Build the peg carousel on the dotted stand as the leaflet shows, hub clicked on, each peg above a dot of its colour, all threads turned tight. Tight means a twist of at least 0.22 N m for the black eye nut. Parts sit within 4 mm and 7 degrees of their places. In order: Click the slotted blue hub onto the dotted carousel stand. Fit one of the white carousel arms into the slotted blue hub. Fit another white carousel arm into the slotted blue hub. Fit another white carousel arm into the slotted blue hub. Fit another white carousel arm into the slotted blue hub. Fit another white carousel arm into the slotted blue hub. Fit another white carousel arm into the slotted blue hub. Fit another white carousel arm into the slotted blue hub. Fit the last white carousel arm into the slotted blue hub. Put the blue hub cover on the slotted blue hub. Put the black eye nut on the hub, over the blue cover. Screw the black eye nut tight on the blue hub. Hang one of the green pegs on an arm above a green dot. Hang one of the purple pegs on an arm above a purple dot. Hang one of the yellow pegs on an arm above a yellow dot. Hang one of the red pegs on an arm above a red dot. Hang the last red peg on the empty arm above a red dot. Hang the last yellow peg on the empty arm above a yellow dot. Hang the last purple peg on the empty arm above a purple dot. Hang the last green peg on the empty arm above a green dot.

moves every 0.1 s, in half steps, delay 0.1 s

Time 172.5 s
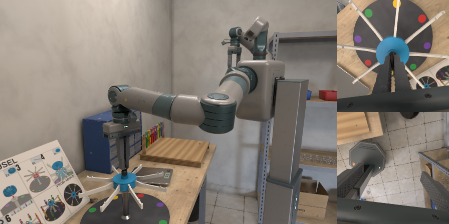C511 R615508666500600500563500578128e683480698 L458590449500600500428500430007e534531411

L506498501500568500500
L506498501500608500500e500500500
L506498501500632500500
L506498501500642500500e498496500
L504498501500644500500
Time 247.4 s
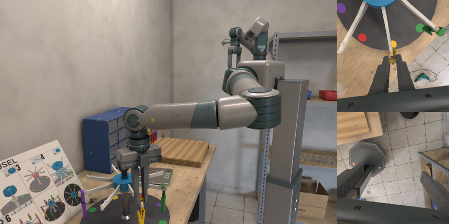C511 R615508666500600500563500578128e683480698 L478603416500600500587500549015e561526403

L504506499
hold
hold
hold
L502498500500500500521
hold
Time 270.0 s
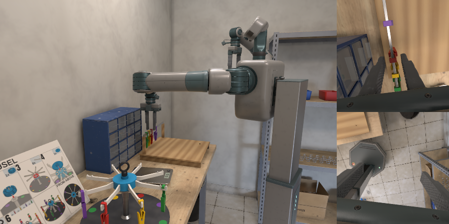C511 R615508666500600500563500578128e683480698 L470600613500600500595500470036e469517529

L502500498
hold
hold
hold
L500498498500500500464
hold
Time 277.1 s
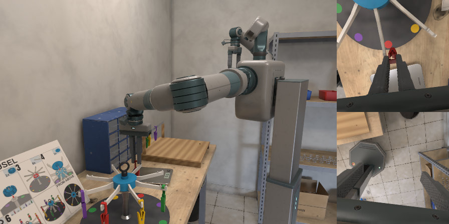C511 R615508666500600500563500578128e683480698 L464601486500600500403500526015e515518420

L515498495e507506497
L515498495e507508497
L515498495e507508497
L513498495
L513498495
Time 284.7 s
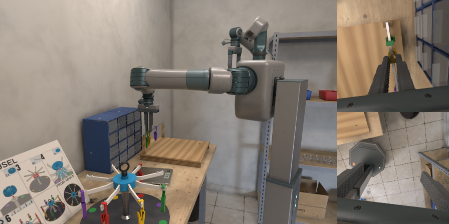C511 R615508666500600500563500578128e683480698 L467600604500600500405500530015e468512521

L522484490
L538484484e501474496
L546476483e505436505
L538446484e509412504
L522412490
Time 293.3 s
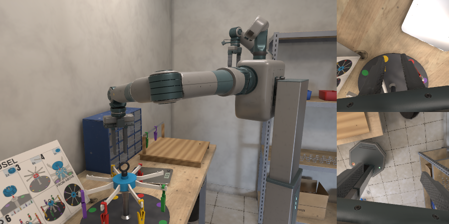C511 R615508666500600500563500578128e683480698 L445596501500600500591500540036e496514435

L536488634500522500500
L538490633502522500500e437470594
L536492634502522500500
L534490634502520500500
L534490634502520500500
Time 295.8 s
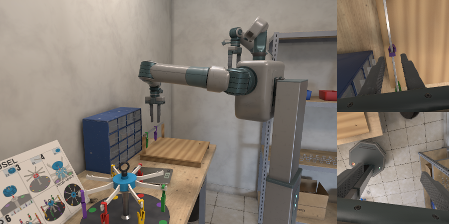C511 R615508667500600500563500578128e683480698 L476592632500600499595500470036e475505548

hold
hold
hold
L499520494
L497540493
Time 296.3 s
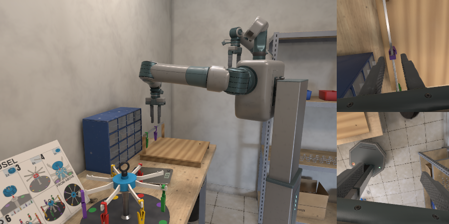C511 R616508666500600500563500578128e683480698 L477593632500600500595500470036e476504549

L498546492
L499534496
L499518496500500500500
hold
hold
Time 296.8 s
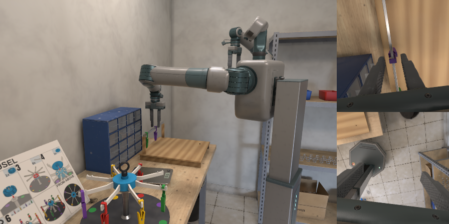C511 R615508666500600500563500578128e683480698 L476600632500600500595500470036e476509550

hold
hold
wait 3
L499500494
hold
hold
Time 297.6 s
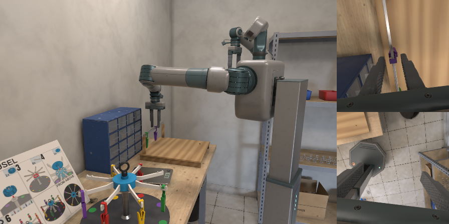C511 R615508666500600500563500578128e683480698 L476601632500600500595500470036e476509550

hold
L501498496500500500464
hold
hold
hold
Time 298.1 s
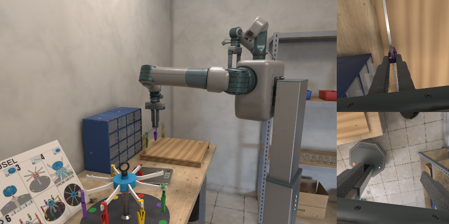C511 R615508666500600500563500578128e683480698 L476601631500600500595500470015e475509549

hold
L499488496
L501480496
L509478494
L519482492
L534484487
L546480483
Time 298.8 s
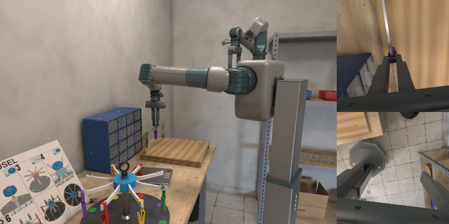C511 R615508666500600500563500578128e683480698 L477598631500600500595500470015e475507549

L540452484e500466492
L526420489e502452491
L510394490500498498500e504440489
L504390487500496498500e503444485
L502408469500488498500e499450472
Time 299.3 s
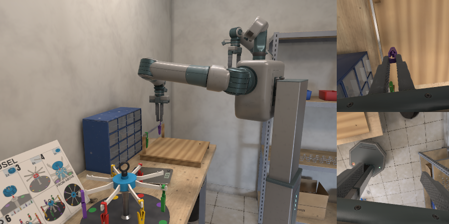C511 R615508666500600500563500578128e683480698 L483587629499600500595501470015e475499546

L500434447500478500500
L499462413500464500500
L499480382500450500500
L501492359500440498500e478484378
L502496351500436498500e485482369
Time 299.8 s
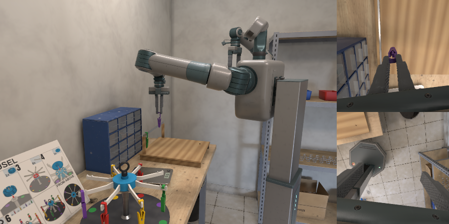C511 R615508667500600499563500578128e683480698 L483574617499600501599501488015e473491533

L501498349498434498500
L503498349498432498500
L503500349498432498500
L501500349498432498500
L501500347498434498500
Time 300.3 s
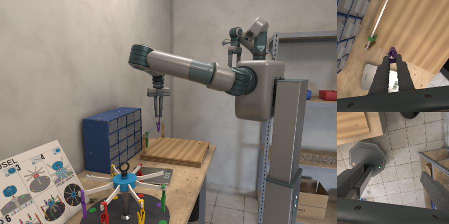C511 R615508666500600500563500578128e683480698 L483573587499600501594500535015e471488504

L501498349500434498500e526516350
L503500347500434498500e536522348
L501500349500434498500
L501500349498432498500
L502500351498432498500
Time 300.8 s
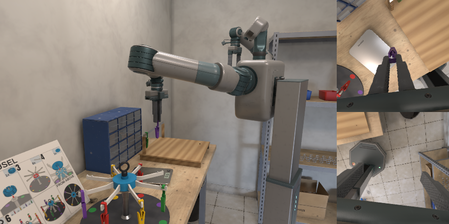C511 R615508666500600500563500578128e683480698 L483573556500600501567499574015e477492471

L502498351498434500500
L503500351498434500500
L503500349498434500500
L503500349498432498500
L503498349498432498500
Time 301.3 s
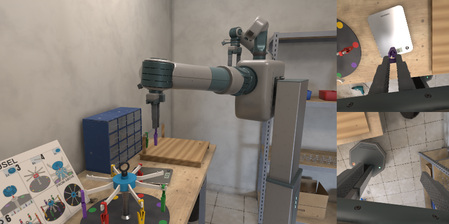C511 R615508666500600500563500578128e683480698 L483573525500600501525499597015e493506440

L505498350498432498500e617600400
L510500351496434501500e620602414
L514500353496434501500e620586428
L516504362496438499500e620556434
L517510377498446498500e613524443
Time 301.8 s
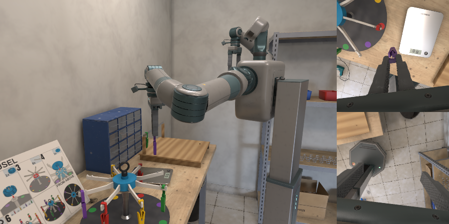C511 R615508666500600500563500578128e683480698 L484573494500600501477499597015e518527418

L514530404498458500500e597498455
L511554433498472500500e578474462
L510582455e558476474
L510600469498494500500e545486481
L510602478e536502487
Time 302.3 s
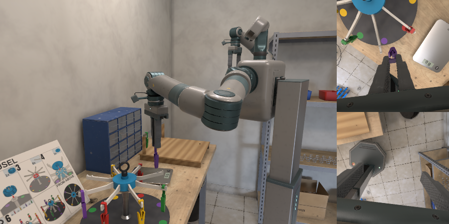C511 R615508666500600500563500578128e683480698 L487580476500600501451500587015e538528409

L511592482e529506490
L509570486e523506491
L508552490e513504495
L507530495
hold
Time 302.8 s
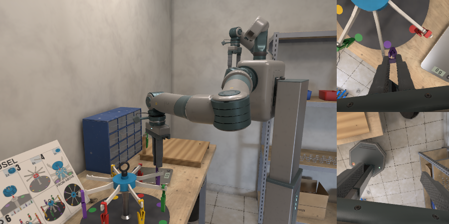C511 R615508666500600500563500578128e683480698 L488600472500600500450500587015e543528407

hold
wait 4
L504498501
hold
hold
hold
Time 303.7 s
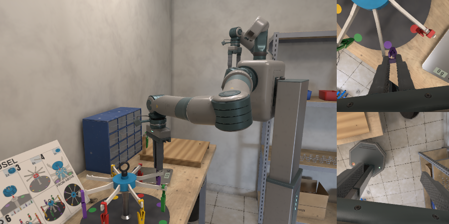C511 R615508666500600500563500578128e683480698 L489602472500600500450500587015e543528407

hold
L504498497
L507498493
L508500488
L509500486
L509500486
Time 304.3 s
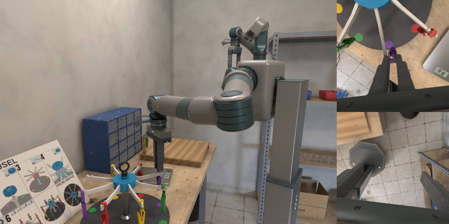C511 R615508666500600500563500578128e683480698 L489602471500600500450500587015e545528407

L510498488
L510498488
L510498488
L508502490500502500500
L505506493
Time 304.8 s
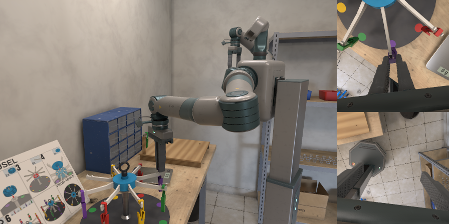C511 R615508666500600500563500578128e683480698 L491602468500600500450500587015e548528406

L504508497
L502508500
L502508500
L502508500e502506500
L502506500e502508500
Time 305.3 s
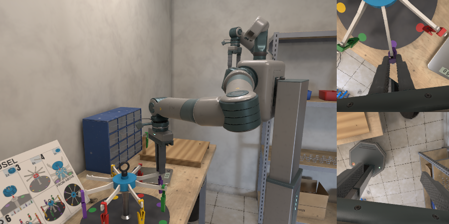C511 R615508666500600500563500578128e683480698 L491604468500600500451500587015e549528406

hold
hold
hold
L502498500500500500521
hold
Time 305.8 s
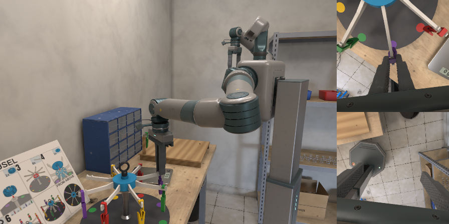C511 R615508666500600500563500578128e683480698 L491604468500600500451500587015e549529406

hold
hold
hold
L502484502
L501466506500498502500
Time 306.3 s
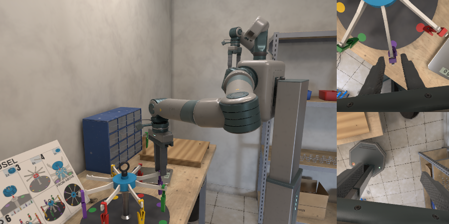C511 R615508666500600500563500578128e683480698 L491604468500600500451500587036e549529406

L496454523500496502500
L492454542500492500500
L484462572500488500500e418492526
L475474601500484500500
L472484620500480500500
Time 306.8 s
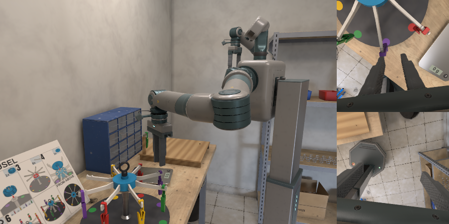C511 R615508666500600500563500578128e683480698 L489596476500600500446500584036e542528407

L470488630500478500500
L475488631500478500500
L475488633502478500500
L477488633502478500500
L477490633502476500500
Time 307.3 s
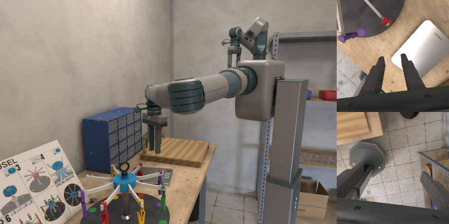C511 R615508666500600500563500578128e683480698 L483594503500600499434500575036e513520421

L477490633502478500500
L475490633502478500500e392456623
L475490633502478502500e402454625
L475488633502478502500
L477488633502482502500
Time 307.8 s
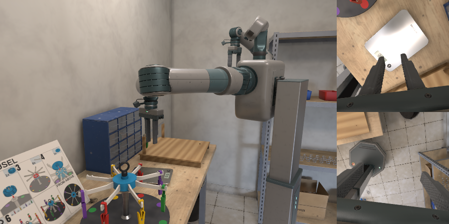C511 R615508666500600500563500578128e683480698 L478593528501600499424501565036e488510445

L477488633502486500500
L475490633500490500500
L475490633500490502500e449472636
L475490633502486502500
L475488633502480502500
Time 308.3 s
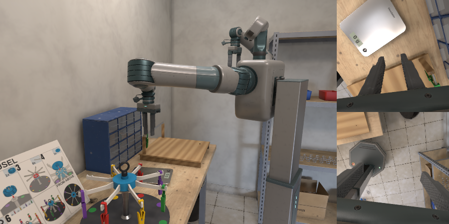C511 R615508666500600500563500578128e683480698 L472591556501600499417501556036e474504473

L475488633502476502500
L477490631502472502500
L479496620502470502500
L480502606502472500500e494498613
L485514578500478502500e497506588
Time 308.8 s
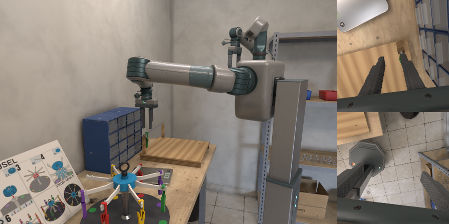C511 R615508666500600500563500578128e683480698 L467589583500600500409500541036e468501501

L490524551500486502500e499510557
L497524525502492502500
hold
hold
hold
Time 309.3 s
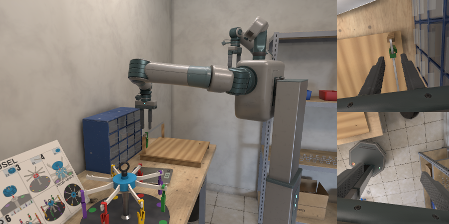C511 R615508666500600500563500578128e683480698 L464593595500600500405500530036e468503513

hold
L500498498500500500500
hold
hold
L502520498
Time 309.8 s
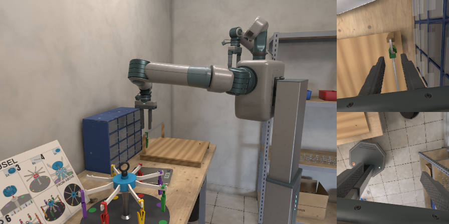C511 R615508666500600500563500578128e683480698 L464593595500600500405500530036e468503512

L501540496
L501546496
L499536496
hold
hold
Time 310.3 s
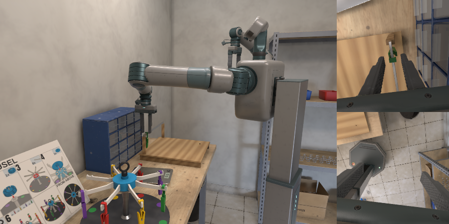C511 R615508666500600500563500578128e683480698 L464600595500600500405500530036e468507513

hold
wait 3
L500500498
hold
L500498498
hold
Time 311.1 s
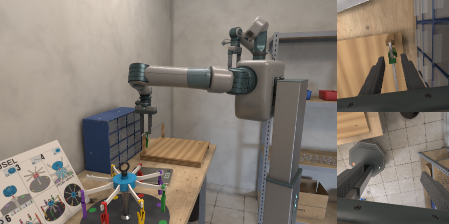C511 R615508666500600500563500578128e683480698 L464601595500600500405500530036e468507513

hold
L500498498500500500464
hold
hold
hold
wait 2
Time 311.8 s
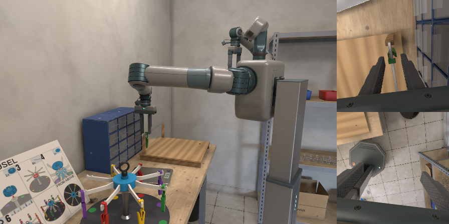C511 R615508666500600500563500578128e683480698 L464601595500600500405500530036e468507513

hold
hold
L502492498
L501482496
L507478495
L517482493
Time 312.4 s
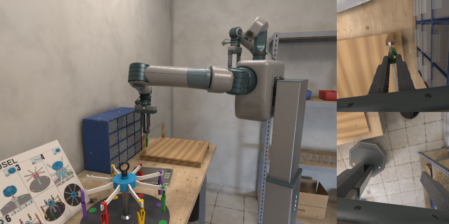C511 R615508666500600500563500578128e683480698 L464599595500600500405500531015e468507513

L532486488
L546484483e501486494
L544464483e502476489
L530432488e504460489
L515404491e506452489
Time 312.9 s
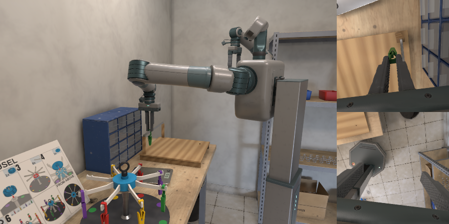C511 R615508666500600500563500578128e683480698 L470595593500600500405500531015e468504511

L504390491e508448486
L496398480500502500500e508454478
L488420462500506500500e507468462
L477448433500510500500e507484440
L467472403500516498500e509498409
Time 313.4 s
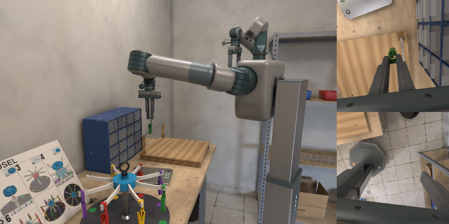C511 R615508666500600500563500578128e683480698 L470575589500600500405499532015e469494505

L459488382500522498500
L457494374500530500500
L458498380498536500500
L462500389498542500500
L463500393498546500500
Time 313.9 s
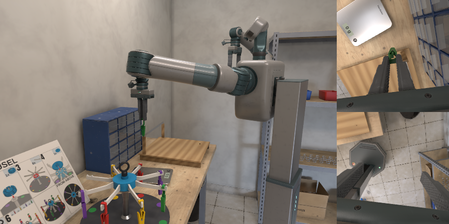C511 R615508666500600500563500578128e683480698 L463573568500600501412500547015e472496483

L462500387498546500500e529520409
L458498378498546500500e535520406
L456498370500544500500e542524400
L454498366500542500500e546526401
L453500364500540500500e548528409
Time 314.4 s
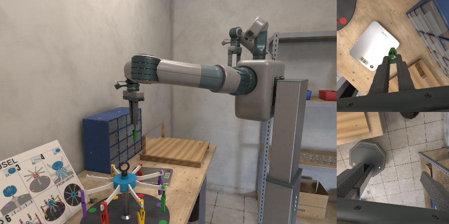C511 R615508666500600500563500578128e683480698 L454573544500600500432500573015e479501462

L453500364498540500500e547530417
L454498366498540500500e548530423
L454498366498542502500e548526432
L454498366498542502500
L456498366498542502500
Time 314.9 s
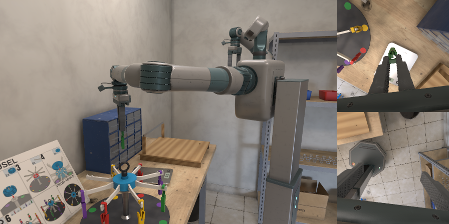C511 R615508666500600500563500578128e683480698 L442573513500600501459499591015e489507444

L456498366498540500500
L456498366498540500500
L454498366498540500500
L454500366498542500500
L454498366498542502500
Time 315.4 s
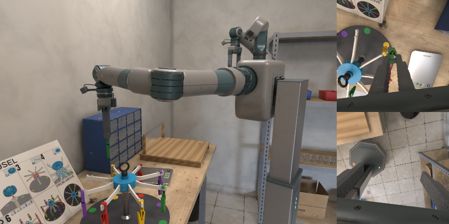C511 R615508666500600500563500578128e683480698 L432573485501600501487499599015e498512433

L456498366498542502500
L456498366498540502500
L457502376498538502500
L462510391498534502500
L472526420498526502500
